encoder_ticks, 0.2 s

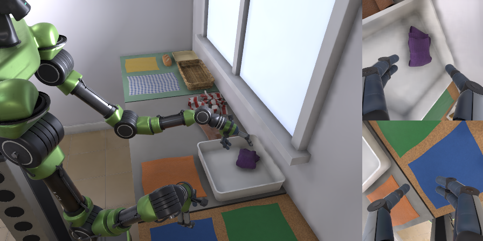R joints 26 6 127 53 -103 119, 502 -302 152, 30 8 -95, -50 -84 -22, 53, tips 0 -35 145, 12 35 146, -12 34 146. L joints -14 36 70 22 -38 142, 817 12 129, 53 -9 -85, 66 -59 47, 96, tips 0 56 145, 12 -55 146, -12 -59 146. Torso joints 552. Base. Camera 338 -842 975, 19 78 -60, 97 -24 -1
2347,2118,3489,2654,872,3397,53,0,-35,145,12,35,146,-12,34,146,1885,2452,2843,2297,1615,3665,96,0,56,145,12,-55,146,-12,-59,146,552,0,0,2048

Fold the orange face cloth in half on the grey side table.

2221,2080,3555,2529,905,3479,53,0,-35,145,12,35,146,-12,34,146,1883,2427,3009,2211,1372,3788,72,0,43,145,12,-43,146,-12,-45,147,552,0,0,2048
